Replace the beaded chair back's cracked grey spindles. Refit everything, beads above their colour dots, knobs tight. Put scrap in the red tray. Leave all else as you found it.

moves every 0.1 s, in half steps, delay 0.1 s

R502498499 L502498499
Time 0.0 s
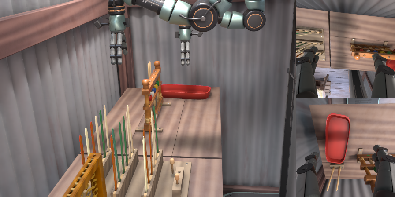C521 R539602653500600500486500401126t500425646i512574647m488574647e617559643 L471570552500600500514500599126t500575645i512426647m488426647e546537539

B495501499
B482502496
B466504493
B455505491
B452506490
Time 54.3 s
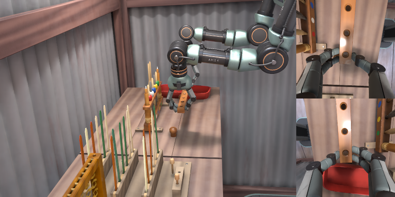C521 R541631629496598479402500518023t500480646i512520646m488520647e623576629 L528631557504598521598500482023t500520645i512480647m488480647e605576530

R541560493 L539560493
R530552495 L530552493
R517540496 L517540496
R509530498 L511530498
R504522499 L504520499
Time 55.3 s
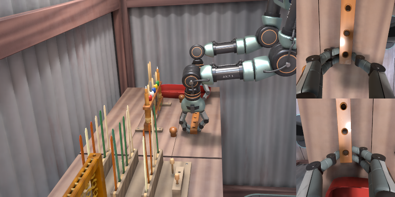C521 R549649628496598479402500517023t500480646i512520646m488520647e629577629 L536649555504598521598500482023t500520645i512480647m488480646e611577528

hold
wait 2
R502500500498502500500t500510497i500492498m500492498 Lt500490497i500509498m500508498
Rt500503499i500497499m500497499 L500498500500502500500t500497499i500503499m500503499
Rt500499500i500501500m500501500 Lt500501500i500499500m500499500
R502498500t500498500i500502500m500502500 L502498500500498500500t500502500i500498500m500498500
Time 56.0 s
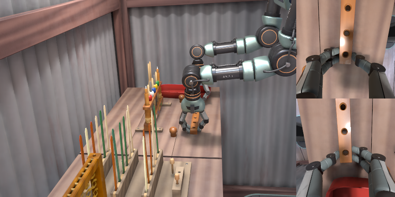C521 R549649628496597478402500518025t500478646i512521646m488521646e629577629 L536649555504598521598500482025t500521646i512479647m488479647e610577528

R502490500t500497500i500504500m500504500 L502492500t500503500i500497500m500497500
R500482500t500497500i500505500m500505500 L500482500t500504500i500496500m500496500
R495468503t500493500i500506500m500506500 L496466499t500507500i500494500m500494500
R488454507 L488454497
R475446519 L471446491
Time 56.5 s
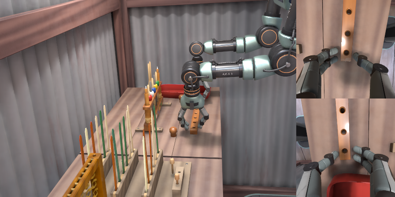C521 R548644629496597478402500518037t500473646i512527647m488526647e629577629 L535644555504598521599500483037t500527646i512473647m488473647e611577528

R462444528 L454444487
R448444537 L438444483
R439446541 L428446483
R439450541 L428450485
R439448541 L429448487
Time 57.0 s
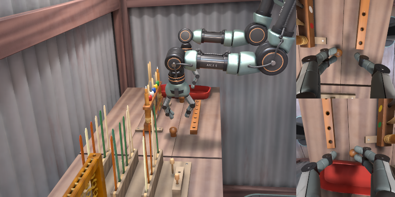C521 R534629638496597478402501518041t500470646i512528647m488528647e614573638 L518629551504598521598500483041t500530646i512471647m488471647e594573525

R439452541 L428452485
R437460538 L429460487
R434470527 L429468497
R434478509 L435478513
R437484497 L441484523
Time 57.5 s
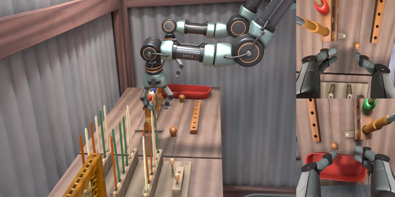C521 R515619646497597478402501518041t500470646i512528647m488528647e596563644 L498619550504598521598500483041t500530646i512471647m488471647e574563524

R446488493 L453490526
R464492495 L467492519
R479492501 L482492508
R494496501 L494494501
R500496500 L500496500
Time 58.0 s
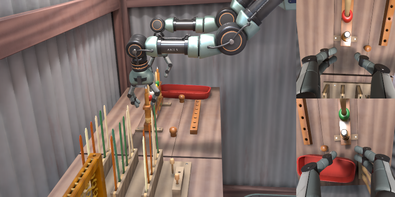C521 R506618646497597478402501518041t500470646i512528647m488528647e587556644 L489618554504598521598500483041t500530646i512471647m488471647e566556527

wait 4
L502498500
hold
hold
hold
R501502496502498500500 L503502503
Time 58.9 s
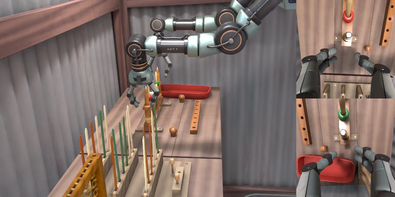C521 R506618646496597478402500518041t500470646i512528647m488528647e587556644 L489618554504598521598500483041t500530646i512471647m488471647e566555528

R500506490 L504506509502500500500
R498510481 L506510516
R497514477 L507514520
R498514475 L508516525
R498516473500498502500 L510516527
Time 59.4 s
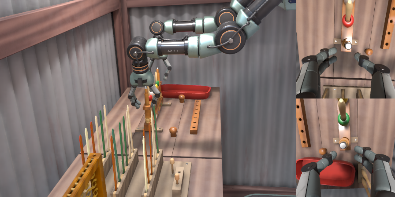C521 R505622641497598479402500517041t500470646i512528647m488528647e585555641 L490622559504598522598500483041t500530646i512471647m488471647e566555530

R498512475 L509512523
R500508482 L506508518
R501504488 L505504514
R502502492 L504502507
R501500496
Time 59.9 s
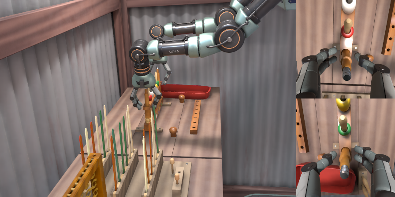C521 R504624637496598478401500516041t500470646i512528647m488528647e585555639 L491624563504598522598500483041t500530646i512471647m488471647e566555533

hold
hold
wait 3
R504496499
L504496499
hold
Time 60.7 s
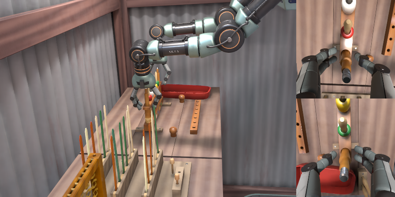C521 R504624636496598478401500517041t500470646i512528647m488528647e585555639 L491624564504598522598500483041t500530646i512471647m488471647e566555533

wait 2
Rt500506500i500495500m500495500 Lt500494500i500506500m500505500
hold
Rt500506500i500495500m500495500 Lt500494500i500506500m500505500
Rt500506500i500495500m500495500 Lt500494500i500506500m500505500
Rt500506500i500495500m500495500 Lt500494500i500506500m500505500
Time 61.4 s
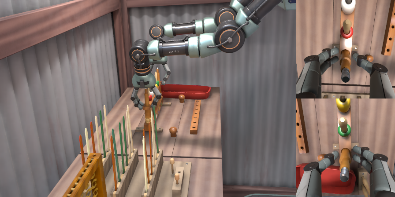C521 R504624636496598478401500517031t500476646i512524647m488524647e585555639 L491624563504598522598500483031t500524646i512477647m488476647e566555533

Rt500506500i500495500m500495500 Lt500494500i500506500m500505500
Rt500503499i500498500m500498500 Lt500498499i500503499m500501499
Rt500508497i500495498m500495498 Lt500494497i500506497m500504498
Rt500513495i500491497m500491497 Lt500489495i500510496m500508497
Rt500514494i500490496m500490496 Lt500486495i500512496m500510497
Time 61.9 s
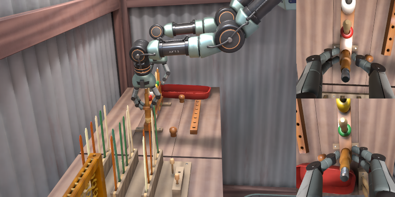C521 R504624636496598478401500517024t500480646i512521647m488521647e585555639 L491624564504598522599500483025t500521646i512479647m488479646e566555533

R504494499t500514495i500489497m500489497 L502494499
R504490499t500514495 L502490499
R502484499 L502484499
R502476500 L502476499
R504466501 L504466499
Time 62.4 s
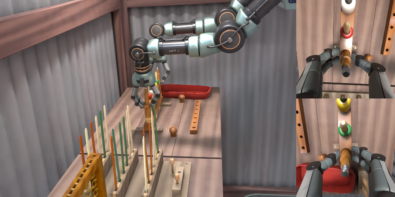C521 R504622636496598478401500517023t500480646i512521647m488520647e585555639 L491622563504598522599500483023t500520645i512480647m488479646e566555533

R504458501 L504458499
R504454499 L502452499
R504452499 L502450499
R502450499 L502450499
R502450500 L502452499
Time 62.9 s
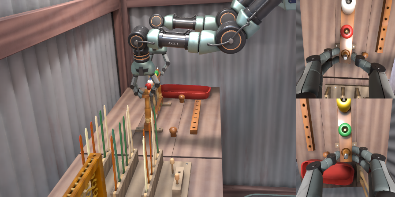C521 R504610636496598478401499517023t500480646i512521647m488521647e586556638 L491610563503598522599500483023t500520645i512480647m488479646e567556533

R504450501 L504450499
R506452499 L506452499
R513460497 L513460497
R524468495 L522468495
R536480494 L534480494
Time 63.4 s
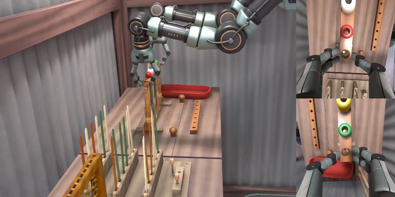C521 R507599636496598478401499517023t500480646i512521647m488521647e587557637 L493599563503598522599500483023t500520645i512480647m488479646e568557534

R547492493 L545492492
R554508490 L554508490500502498500
R556522491 L556522489
R552534490 L552534490
R549544491 L550544489
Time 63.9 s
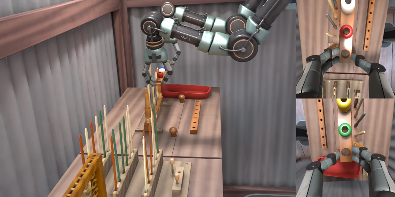C521 R520603633496598478401499517023t500480646i512521647m488520647e599566634 L507602561504597522598500482023t500520645i512480647m488479646e580565533

R545548492 L546548490
R545552492 L545552492
R545550494 L543550492
R547552493 L546552490
R545552492 L546552490
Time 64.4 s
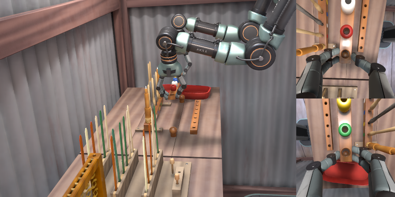C521 R531615632496598478401500517023t500480646i512521647m488520647e609571632 L517615559504597522598500482023t500520645i512480647m488479646e591571531

R545552492 L546552490
R543550494 L543550492
R543550494 L543550492
R543552494 L543552492
R541548493 L539548493
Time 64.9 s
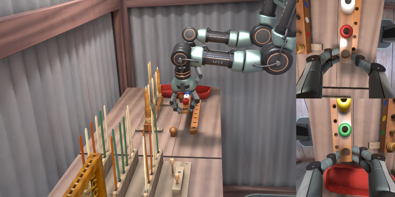C521 R543631629496598478401500517023t500480646i512521647m488521647e624576629 L530631557504597522598500482023t500520645i512480647m488480646e606576529

R534544494 L532544493
R528540496 L526540494
R517534498 L517534496
R510530500 L511530496
R506524499 L505522497
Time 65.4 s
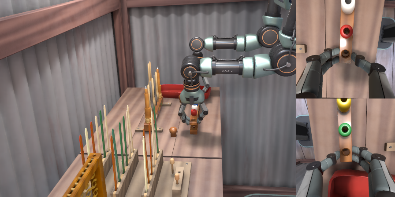C521 R549642628496598478401500517023t500480646i512521647m488520647e630577628 L536641556504597522598500482023t500520645i512480647m488480646e611577528

R504516501 L502516499
R502510500 L500510498
R500506500 L500506498
L500502498
R502502500
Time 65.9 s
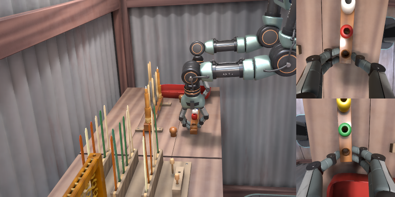C521 R549645628496598478401499517023t500480646i512521647m488520647e630577629 L536645556504597522598500482023t500520645i512480647m488480646e611577527

hold
L500500498
hold
R500498500
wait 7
R502500500500502500500t500509497i500492497m500492497 Lt500491497i500509497m500507498
Rt500503499i500498499m500498499 L502500499500502502500t500497499i500503499m500502499
